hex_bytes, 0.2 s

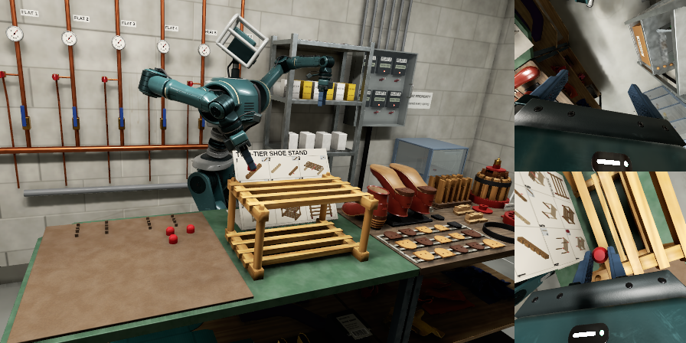R 2 305 1103, 48 87 12, 24 0 -97, 27. L 353 161 1886, 0 100 0, 33 0 94, 110. Base. Camera 578, 2 28 96, 100 -7 0

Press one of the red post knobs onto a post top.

9F08F591D74380C943FF8800800800800800800000800800800
